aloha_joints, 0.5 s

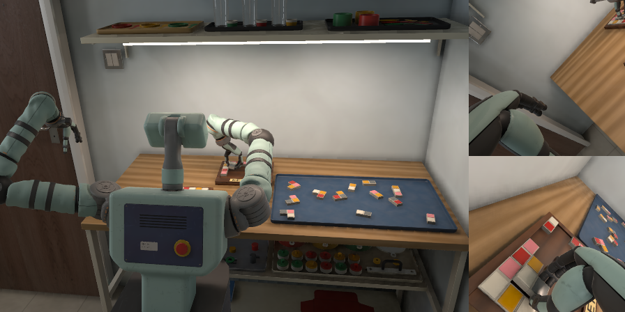R joints 127 34 -95 61 -131 129 -84, 660 -91 875, 7 20 -98, -1 -98 -20, 20, tips 13 23 104, 18 55 105, 4 56 105. L joints 114 139 -45 117 159 -114 56, 333 420 1092, 0 0 -100, -100 0 0, 81, tips 13 10 103, 18 -89 104, 3 -90 105. Torso joints 85. Base. Camera -914 -357 1643, 90 15 -41, 14 -99 -3
[1.991, 2.425, -0.788, 2.048, 2.771, -1.991, 0.985, 1.00, 0.013, 0.010, 0.103, 0.018, -0.089, 0.104, 0.003, -0.090, 0.105, 2.210, 0.597, -1.657, 1.073, -2.288, 2.252, -1.474, 0.25, 0.013, 0.023, 0.104, 0.018, 0.055, 0.105, 0.004, 0.056, 0.105, 0.085, 0.000, 0.000, 0.000]

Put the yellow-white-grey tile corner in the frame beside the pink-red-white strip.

[1.991, 2.425, -0.788, 2.048, 2.772, -1.992, 0.985, 1.00, 0.013, 0.010, 0.103, 0.018, -0.089, 0.104, 0.003, -0.090, 0.105, 2.225, 0.597, -1.662, 1.066, -2.283, 2.261, -1.488, 0.31, 0.013, 0.020, 0.104, 0.018, 0.057, 0.105, 0.004, 0.059, 0.105, 0.085, 0.000, 0.000, 0.000]
